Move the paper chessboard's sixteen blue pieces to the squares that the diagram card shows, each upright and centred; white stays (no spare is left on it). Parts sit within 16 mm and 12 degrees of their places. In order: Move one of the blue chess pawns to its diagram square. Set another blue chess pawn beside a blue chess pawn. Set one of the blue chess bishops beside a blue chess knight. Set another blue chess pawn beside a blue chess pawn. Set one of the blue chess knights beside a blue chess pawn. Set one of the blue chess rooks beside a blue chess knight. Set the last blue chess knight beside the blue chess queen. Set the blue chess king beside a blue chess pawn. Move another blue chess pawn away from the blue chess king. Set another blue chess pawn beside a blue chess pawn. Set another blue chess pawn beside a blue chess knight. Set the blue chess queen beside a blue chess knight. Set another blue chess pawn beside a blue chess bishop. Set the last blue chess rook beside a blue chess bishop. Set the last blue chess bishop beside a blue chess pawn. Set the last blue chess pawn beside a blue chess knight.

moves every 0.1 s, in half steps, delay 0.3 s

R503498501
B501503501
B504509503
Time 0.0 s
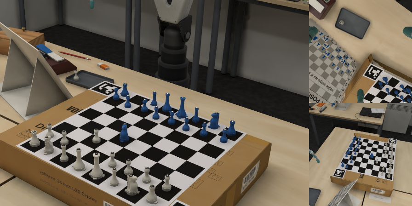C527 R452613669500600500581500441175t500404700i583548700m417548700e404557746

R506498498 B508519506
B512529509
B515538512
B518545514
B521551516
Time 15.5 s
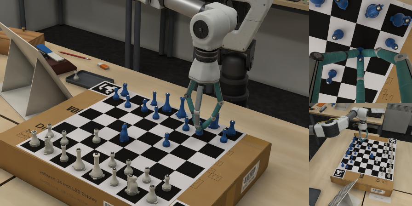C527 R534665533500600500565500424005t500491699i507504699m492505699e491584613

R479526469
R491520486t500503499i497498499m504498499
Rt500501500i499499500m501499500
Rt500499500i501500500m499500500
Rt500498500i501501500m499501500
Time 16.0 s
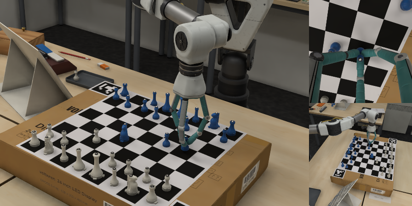C527 R525668519500600501565500424005t500491699i507504699m492505699e500591608

Rt500498500i502501500m498501500
Rt500497500i502501500m498501500
Rt500494500i505503500m495503500
Rt500492500i508504500m493504500
hold
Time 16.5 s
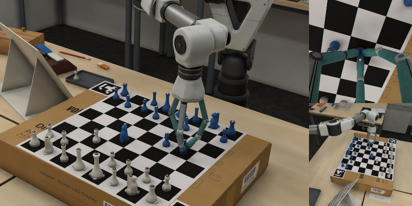C527 R525669519500600500565500424010t500489699i509506699m490506699e500591608

Rt500497500i504502500m497502500
Rt500499500
hold
hold
R503484501500504500500
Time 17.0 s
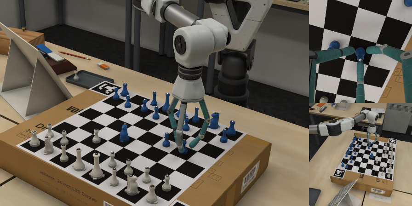C527 R525669519500600500565500424028t500480699i518510700m482510699e500591608

R503468503500508500500
R506446511500510500500e499470504
R511434526501512502500e487458513
R517442558501514502500e456454527
R525462591500516500500e426460543
R530482612500516500500e414466553
R532492622502514499500e421474553
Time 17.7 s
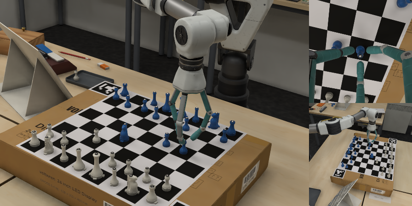C527 R525660521500600500559500420028t500480699i518510700m482510699e496584611

R534496622502514499500e431476552
R535496619502514499500e440480549
R531498608502516499500e453480543
R528498592502514499500
R521498569502512499500
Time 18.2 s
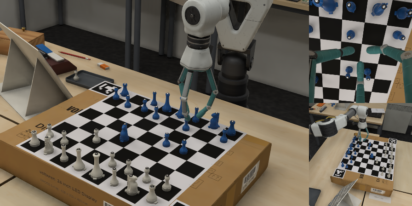C527 R531657545499600499550500413028t500480699i518510700m482510699e479576623

R516498549502510499500
R509498527
R506498513
hold
hold
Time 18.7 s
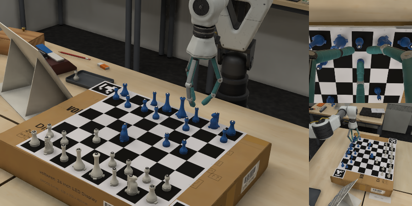C527 R536657562499600499541500409028t500480699i518510700m482510699e474573629

hold
R503514501502500499500
R503530501
R502546499
R502548499t500503500i497499500m502499500
R504540501t500508500i493496500m507496500
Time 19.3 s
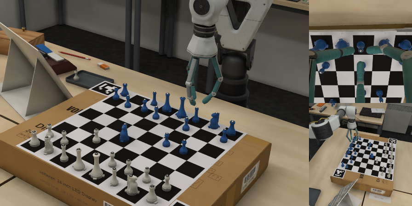C527 R536658563500600500541500409028t500480699i518510700m482510699e474575628

R503526501t500501499i498499499m502499499
R503512501t500504499i494496498m506497498
Rt500504500i497498500m503498500
Rt500503501i498499501m502499501
Rt500503501i498499501m502499501
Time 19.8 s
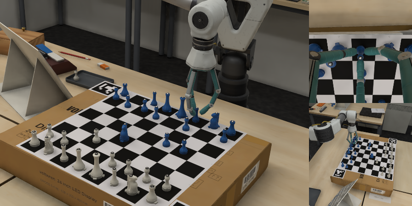C527 R536667562500600501541501409018t500484699i513508699m487508699e473579627

Rt500501500i498499500m502499500
Rt500505498i495497498m505497498
R503490501t500505500i496498500m503498500
R503482501t500501500i499499500m501499500
R503474501t500503499i495497498m505497498e501484504
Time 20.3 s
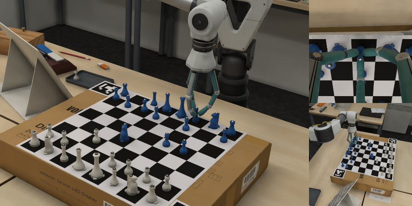C527 R536667562500600501541501409009t500489699i509505699m491505699e473579627

R503474501
R503480501t500505499i494496498m506497498
R503488501
hold
hold
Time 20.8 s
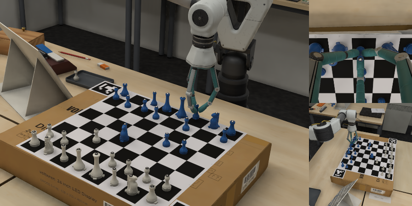C527 R536664562500600500541500409006t500490699i508505699m492505699e473577628

hold
R504498488
R508498474497500499500
R514498453
R517498437
R521498424
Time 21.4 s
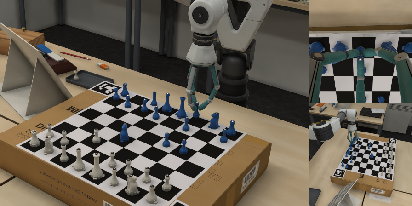C527 R536663561500600501541500409006t500491700i508505700m492505699e474577627

R522500419
R519510431
R514522451e539516470
R508524474e522514482
R503520491t500503499i495498499m504497499
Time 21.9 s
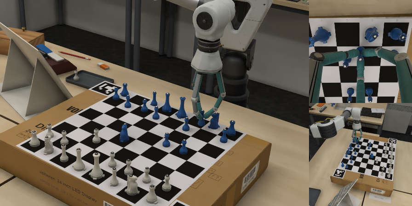C527 R540663547501600500541500409006t500491700i508505700m492505699e485580618

Rt500501500i498499500m501499500
R503504501500500500500t500499500i501500500m499500500
Rt500499500i501500500m499501500
Rt500498500i502501500m499501500
R503498501t500497500i502501500m498501500
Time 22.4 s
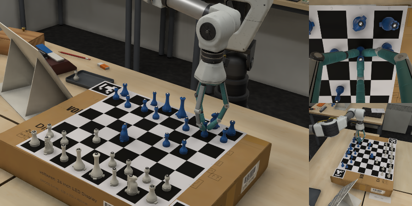C527 R541667542501600500541500409007t500490700i508505700m491505700e487582616

Rt500494500i505503500m495503500
Rt500491500i507504500m492504500
Rm495503500
hold
Rm499500500
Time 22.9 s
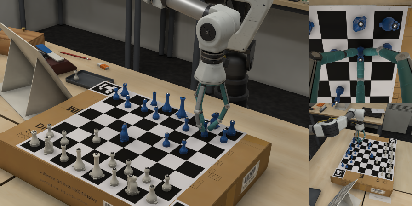C527 R541668542501600500541500409018t500484700i513508700m487508700e487582616

Ri501500499
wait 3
R503484501
R501466502
R488444508499500503500
R473436519
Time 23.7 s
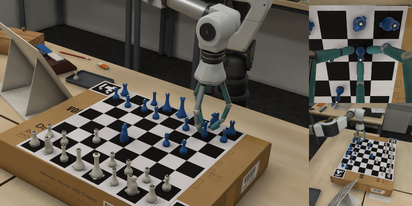C527 R541667542501600500541500409028t500479700i518510699m482510700e487582616

R453454530
R442480536e451488537
R445500533
R458504524
R478502516
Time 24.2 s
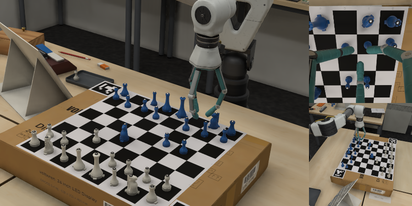C527 R534658546500600499541499409028t500479700i518510699m482510700e481577621

hold
hold
hold
R503514501502500499500
R503530501
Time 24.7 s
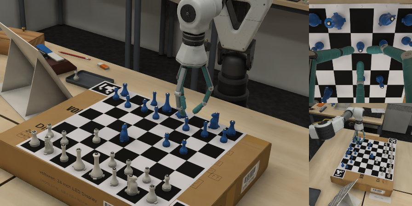C527 R528658549500600500541500409028t500479700i518510699m482510700e476577625

R503546501
R503550501t500504499i498499500m503499499
R503542501t500510499i493496500m508496499
R503528501t500502500i499500500m502499500
Rt500504499i495497499m505497499
Rt500502500i498499500m501499500
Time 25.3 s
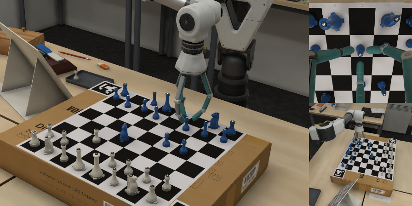C527 R528666549500600501541501409025t500482699i517509699m484509699e476582624

R503498501t500504500i497498500m503498500
Rt500503501i497498501m503499501
Rt500503500i497498500m503498500
R503496501t500504499i495498499m504498499
R503490501t500502500i498499500m502499500e504490499
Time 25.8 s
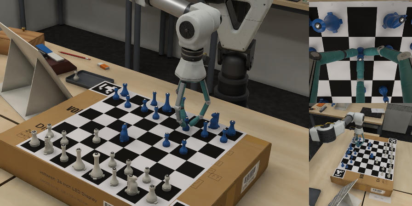C527 R528669549500600500541500409012t500488699i511506699m489506699e476583624

R503482501t500501500i499500500m501500500e503486501
R503474501t500503499i495497498m505497498e503486501
R503474501
R503480501t500504499i495496498m506496498
R503488501
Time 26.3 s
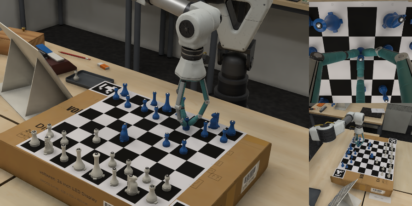C527 R528668549500600500541500409007t500491700i509505700m491505700e476581624

hold
Ri495498498m505498498
hold
R500498500
R492498494
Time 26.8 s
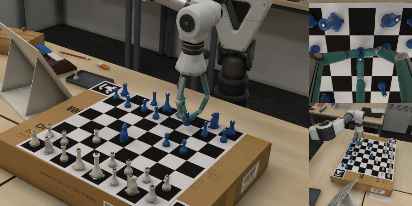C527 R528665549500600500541500409005t500491700i508504699m493504699e476580624

R480498490
R462498479
R446496471
R429496462
R419496457
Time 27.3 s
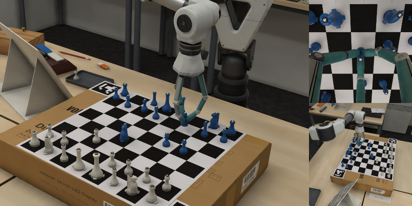C527 R525665547500600500541500409005t500492699i508505699m492505699e476581625

R416500456e501516496
R421502458e504514494
R439512467m504496498e506518492
R459522478e506520492
R480524490
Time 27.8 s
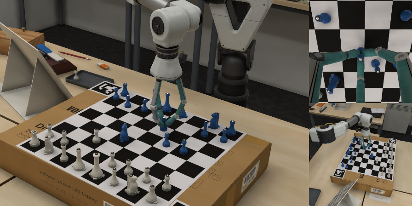C527 R507665538501600501541500409005t500492699i508505699m492505699e475584624

R492518496t500503499i497498499m504498499
R500510500t500501500i499499500m501499500
Rt500499500i501500500m500501500
Rt500499500i501501500m499501500
Rt500498500i502501500m498501500
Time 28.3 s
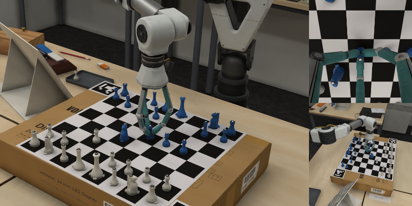C527 R502669535500600501541501409006t500491700i508505699m492504700e476586623

R503498501t500497500i502501500m497501500
Rt500494500i505503500m495502500
Rt500491500i507504500m493504500
hold
hold
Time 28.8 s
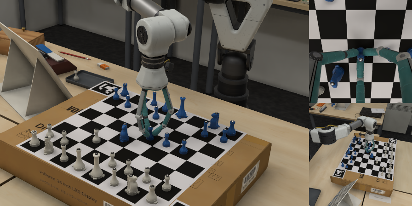C527 R502670535500600501541500409014t500487700i512507699m488506700e476586623

Rm499501500
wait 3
R503486501
R501474502498500501500t500498500i502501500m498501500
R494456500t500494500i506503500m495503500
R481448500i505503500m495503500
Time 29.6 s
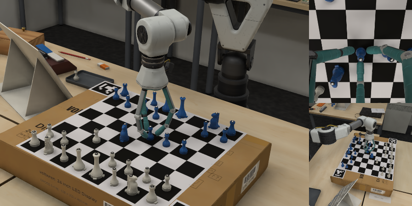C527 R502669535500600501541500409027t500480700i517510699m483510700e476586623

R456450495
R436458491
R427468490e500496500
R434476492e502494499
R452482495e503498497
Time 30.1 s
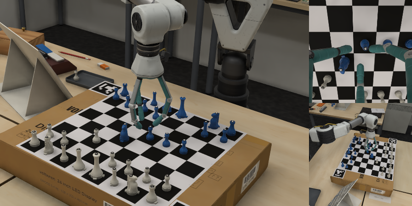C527 R495660534500600500541500409039t500474700i523513699m477513700e474583625

R465486497
hold
hold
R501498502
hold
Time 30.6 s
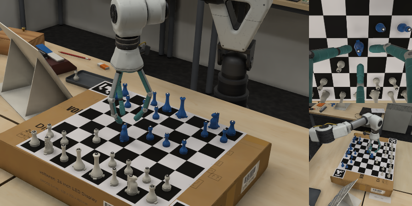C527 R484656533500600500541500409040t500474700i523513699m477513700e474582625

hold
R503508501
R503522501
R503542501
R503554501
R503554501
R503546501500500500500t500503500i498499500m503499500
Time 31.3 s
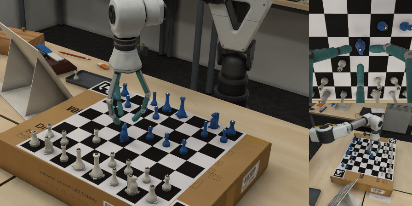C527 R483659533500600500541500409040t500474700i523513699m477513700e474584625

R503530501t500509500i493496500m508496500
R503518501t500508500i494496500m506497500
R503508501t500505498i494496498m506496498
Rt500502500i499499500m502499500
Rt500503500i497498500m504498500
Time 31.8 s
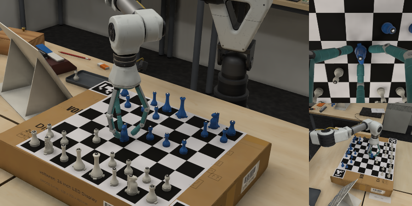C527 R483669533500600500541500409028t500480700i518511700m482510700e473589625

hold
Rt500501500i499500500m501499500
R503496501t500504498i495498498m504497498
R503490501
R503482501t500504499i495497498m506497498e507490496
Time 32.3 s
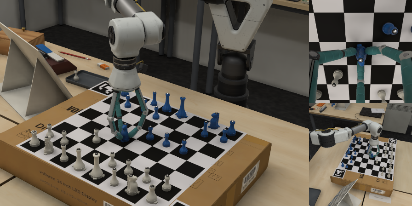C527 R483670533500600500541500409020t500484699i515508699m486508700e473590625

R504474501
R504472501
R503480503
hold
hold
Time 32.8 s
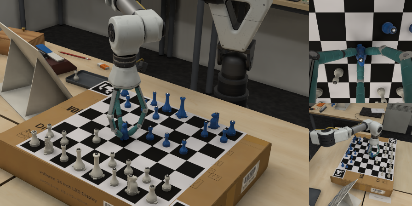C527 R483667532500600500541500409018t500485699i514508699m487508699e474587625

hold
R503496501
R503496503
R504496513
R507496527
R507496548
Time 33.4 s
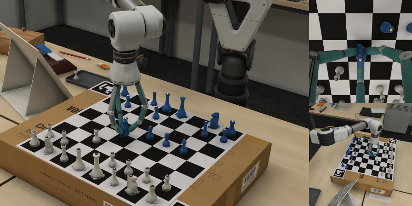C527 R483666533500600500541500409018t500485699i514508699m487508699e474587625

R509496566
R511496585e443488563
R513496597e441484572
R514498601i496496499m505498499
R512500595
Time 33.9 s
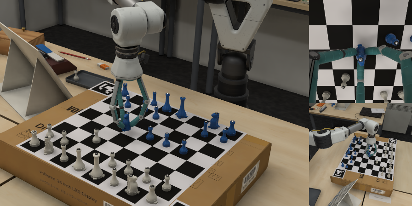C527 R485665543500600499541500409018t500485699i514508699m487508699e465585634

R512512574
R508522550
R507524527
R504520511t500503500i496498499m503498499
Rt500501500i499499500m501499500
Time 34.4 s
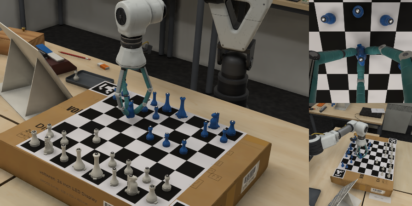C527 R487667561500600499541499409019t500485699i515508699m487508699e455584648

Rt500499500i501500500m499500500
Ri501501500m499501500
Rt500498500i502501500m498501500
Rt500497500i502501500m498501500
Rt500494500i505503500m495503500
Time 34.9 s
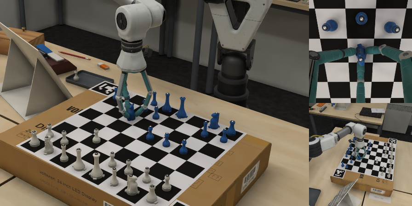C527 R487670563500600500541500409021t500484700i516508700m486509700e454585648

Rt500492500i506504500m493504500
Ri504503500m494503500
hold
Rt500499500
hold
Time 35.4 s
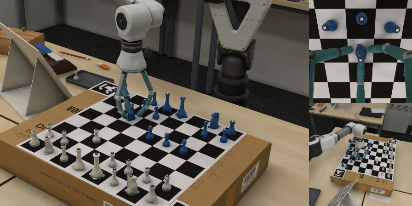C527 R487670563500600500541500409038t500475700i523512700m479513700e454585648

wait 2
R503482501500494500500
R504464505500490500500t500503500i497499500m503498500
R501442516500484500500t500503499i496498499m504498499e495472518
R497432537500480500500t500505499i494497498m506496498e488468533
R492442572500478500500t500501500i499500500m501499500
R487466607500478500500t500503499i496498499m504498499
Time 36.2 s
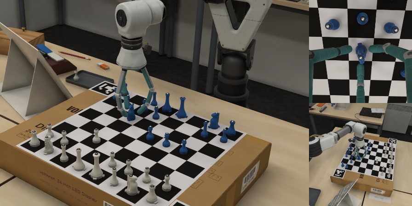C527 R487665563500600500545500411034t500476699i520512699m480512699e454583649

R482484630500478500500t500500501i501500501m499501501
R481494635500478500500t500502500i497498500m503498500
R484498623502478499500t500499501i502501501m498501501e466512608
R487498603503478501500
R492498578503482501500
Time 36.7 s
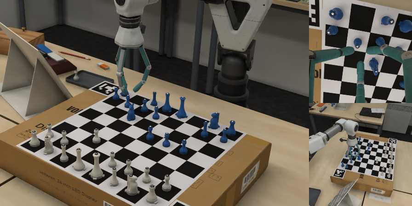C527 R483658585500600499560499420027t500479699i517510699m483510699e445581670

R497498554502486499500
R499498530502492499500
R501498515
hold
hold
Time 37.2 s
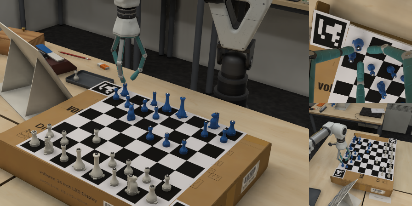C527 R481658601500600499569499428030t500478700i518511699m482510699e442583685

hold
R502510499500498500500
R500524500501496502500
R500538500501492502500
R500542500500490500500t500503500i498499500m502499500
R503534501500492500500t500509500i493496500m507496500
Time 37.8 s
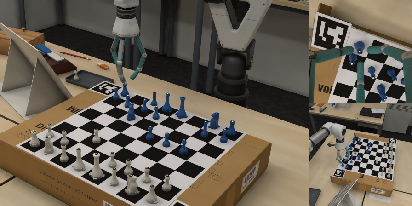C527 R481660602500600500570500429030t500478700i519511699m482510699e442584685

R503522501500494500500t500502499i498499499m502499499
Rt500504498i494497498m506496498
Rt500504500i497498500m503498500
Rt500503501i498499501m502499501
R503498501t500502501i498499501m502499501
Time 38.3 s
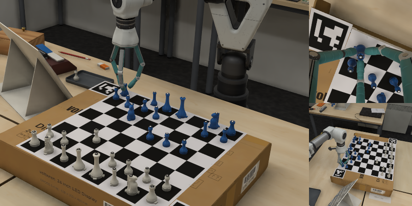C527 R480667602500600501574500433019t500484699i514508698m487508698e441587684

Rt500501500i498499500m502499500
R503496501t500504498i495497498m505497498
R503486501t500504500i497498500m503498500
R503474501t500500501i499500500m501500500
R503464501t500502499i496498498m504498498
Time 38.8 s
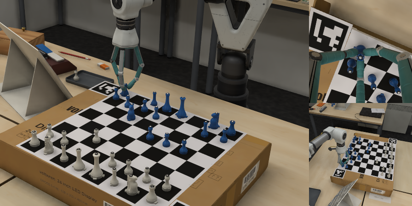C527 R480667602500600501574500433009t500489699i510506699m491505699e441587684

R503462501t500503498
R502472499t500505498i495497498m506497498
Ri495497499m505497499
hold
R504496501
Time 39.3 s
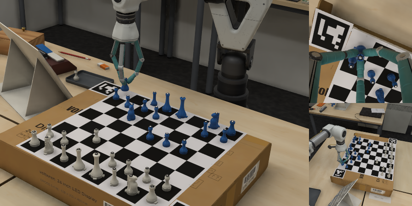C527 R480661602500600500574500433008t500490699i509506698m491505699e441585685

Rm505496498
R504494501
R508484498500502500500
R515470493498506501500e503484495
R537464477498508501500e509476470
